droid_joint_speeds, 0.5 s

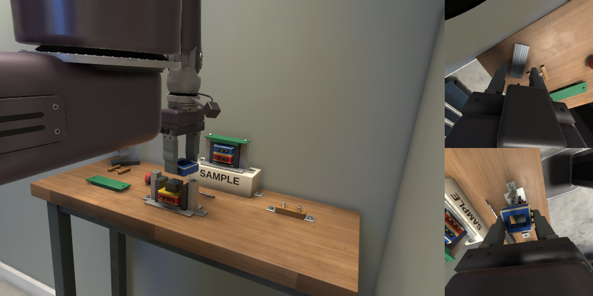R joints -21 40 23 103 -2 14 -58, 392 -63 109, -1 -1 -100, -99 15 1, 58. L joints 9 60 23 67 12 24 -57, 546 249 50, 11 -7 -99, -61 -79 -2, 50. Torso joints 845. Base. Camera -141 -394 323, 88 39 -27, 42 -90 7

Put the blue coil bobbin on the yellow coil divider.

[-0.08, 0.13, 0.02, -0.11, 0.04, -0.05, -0.22, 0.45, 0.00, 0.00, 0.00, 0.00, 0.00, 0.00, 0.00, 0.47, 0.000, 0.000, 0.000, 0.000]
